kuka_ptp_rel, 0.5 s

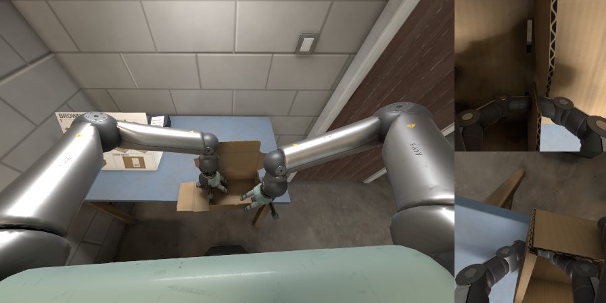R joints 87 35 -120 129 -68 -33 75, 373 -168 48, 20 -3 -98, -27 96 -9, 4, tips 0 -13 144, 23 80 144, 0 9 144, -23 80 144. L joints 82 15 -112 97 -71 -11 81, 441 61 18, 0 7 -100, 2 100 7, 0, tips 0 11 129, 23 -83 142, 0 -5 130, -23 -84 142. Torso joints 786. Base. Head -3 52. Camera 128 -4 706, 61 -3 -79, -5 -100 0

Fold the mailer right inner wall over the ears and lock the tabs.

R: PTP_REL {A1 0.09, A2 -9.91, A3 -2.95, A4 -2.78, A5 -6.52, A6 -0.37, A7 11.67}
R: GRIP(0.1)
R: SET_thumb({thumb_x 0.0, thumb_y 2.5, thumb_z -1.7})
R: SET_index({index_x 0.0, index_y -3.2, index_z 1.7})
R: SET_middle({middle_x 0.0, middle_y -4.6, middle_z -4.9})
R: SET_ring({ring_x 0.0, ring_y -3.1, ring_z 1.6})
L: PTP_REL {A1 -0.09, A2 -0.10, A3 -0.06, A4 -0.26, A5 0.08, A6 0.03, A7 -0.15}
